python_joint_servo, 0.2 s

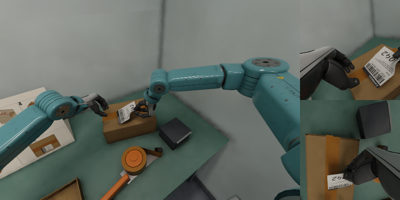R joints 97 41 -100 104 79 -60 -161, 553 -119 170, 58 61 -53, -36 -39 -85, 0, tips 15 41 124, 22 49 125, 4 48 124. L joints 67 25 -61 93 45 -60 56, 590 20 181, -1 -41 -91, -98 18 -8, 27, tips 15 -26 125, 21 -67 125, 4 -68 125. Torso joints 285. Base. Head -21 41. Camera 155 -31 587, 70 -27 -66, -37 -93 0
right.servo_j([1.693, 0.723, -1.741, 1.816, 1.387, -1.049, -2.812])
right.gripper.move(0.000)
right.move_thumb(0.015, 0.041, 0.124)
right.move_index(0.022, 0.049, 0.125)
right.move_middle(0.004, 0.048, 0.124)
left.servo_j([1.173, 0.445, -1.062, 1.627, 0.789, -1.054, 0.983])
left.gripper.move(0.027)
left.move_thumb(0.015, -0.026, 0.125)
left.move_index(0.021, -0.067, 0.125)
left.move_middle(0.004, -0.068, 0.125)
torso.move(0.285)
base.move(0.000, 0.000, 0.000)
head.move(-0.375, 0.722)

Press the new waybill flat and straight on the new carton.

right.servo_j([1.659, 0.728, -1.753, 1.807, 1.357, -1.020, -2.817])
right.gripper.move(0.001)
right.move_thumb(0.019, 0.053, 0.119)
right.move_index(0.021, 0.043, 0.123)
right.move_middle(0.004, 0.044, 0.121)
left.servo_j([1.150, 0.391, -1.081, 1.589, 0.732, -1.035, 1.006])
left.move_thumb(0.015, -0.026, 0.124)
left.move_index(0.021, -0.066, 0.125)
left.move_middle(0.004, -0.067, 0.125)
head.move(-0.373, 0.722)
